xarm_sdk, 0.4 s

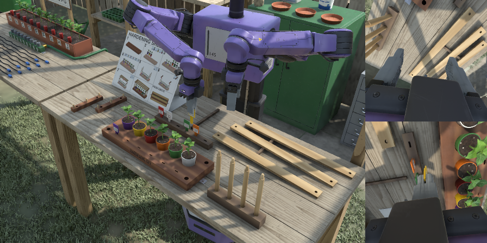R 412 4 187, 0 0 -100, 99 -17 0, 2. L 460 200 322, 0 0 -100, -97 -26 0, 78. Base. Camera 1463 633 1008, -68 -44 -58, -54 84 -1
right.set_servo_cartesian([411.6, 3.6, 186.7, 179.9, -0.2, 80.2])
right.set_gripper_position(17)
left.set_servo_cartesian([460.0, 199.6, 322.1, -179.8, -0.1, -74.9])
left.set_gripper_position(709)
base.move(0.0, 0.0, 0.0)

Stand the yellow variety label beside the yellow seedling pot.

right.set_servo_cartesian([479.2, -97.0, 237.0, 180.0, 0.1, 80.3])
right.set_gripper_position(0)
left.set_servo_cartesian([437.5, 144.7, 278.2, -179.8, -0.1, -79.5])
left.set_gripper_position(196)
